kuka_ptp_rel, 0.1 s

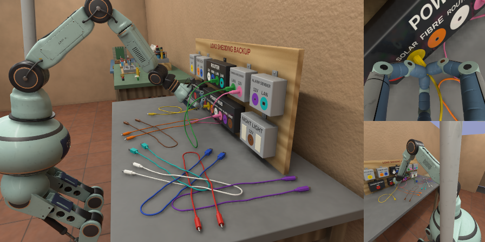R joints -1 36 102 -142 24 -55, 663 -52 71, 75 -23 -61, -66 -33 -68, 2, tips 0 -5 129, 9 6 133, -10 5 133. Torso joints 223. Base. Camera 302 -1107 424, 22 91 -35, 97 -25 -4

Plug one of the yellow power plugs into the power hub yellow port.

PTP_REL {A1 0.00, A2 0.25, A3 -0.48, A4 0.40, A5 -0.20, A6 -0.43}
GRIP(0.0)
